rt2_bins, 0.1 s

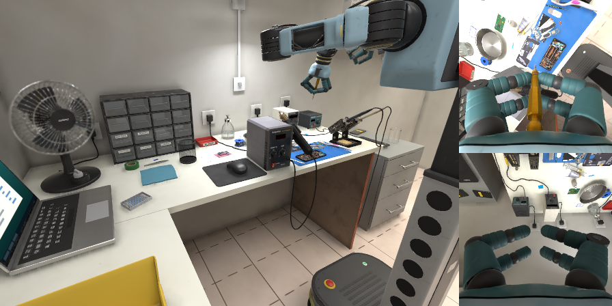R 471 -223 1169, 57 0 -82, 0 100 0, 12, tips 19 -14 109, 19 15 109, -19 14 109, -19 -14 109. L 435 53 1049, 25 -2 -97, -85 -49 -21, 4, tips 19 10 109, 19 -11 109, -19 -5 108, -19 6 107. Base. Camera -335 847 1214, 83 -41 -39, -45 -89 -2

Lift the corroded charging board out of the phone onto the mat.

0 128 128 128 128 128 128 226 128 128 128 128 128 128 128 128 128 128 128 128 130 138 139 132 120 93 255 128 128 128 128 128 128 128 128 128 128 128 128 128 128 128
